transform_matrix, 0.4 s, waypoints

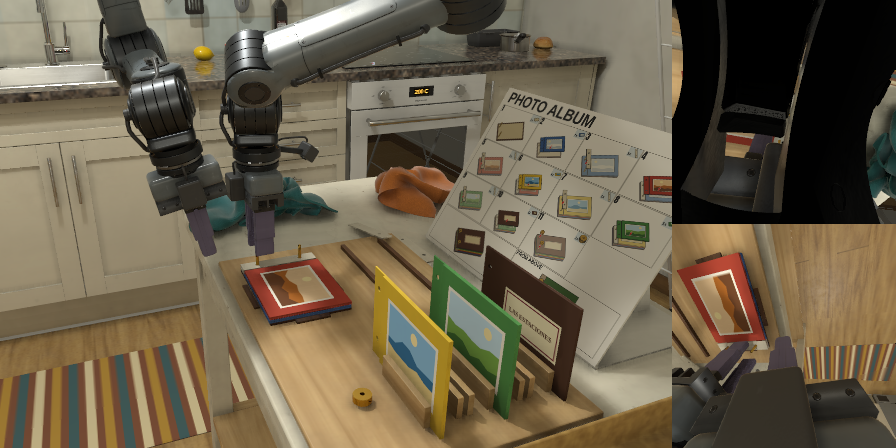R 307 -39 907, -6 20 -98, 33 -92 -21, 0. L 253 33 885, 0 0 -100, -93 -36 0, 29. Base. Camera 1111 114 1283, -92 4 -40, 4 100 1
right matrix: 0.943 0.325 -0.065 0.307 0.332 -0.923 0.196 -0.039 0.004 -0.206 -0.978 0.907; gripper: 0.000
left matrix: 0.361 -0.933 0.002 0.253 -0.933 -0.361 -0.002 0.033 0.002 -0.001 -1.000 0.885; gripper: 0.029
base: 0.000 0.000 0.000

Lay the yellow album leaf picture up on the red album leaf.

right matrix: 0.943 0.325 -0.064 0.308 0.332 -0.923 0.196 -0.039 0.004 -0.206 -0.979 0.907
left matrix: 0.687 -0.725 0.042 0.346 -0.725 -0.688 -0.010 0.086 0.036 -0.024 -0.999 0.944; gripper: 0.024
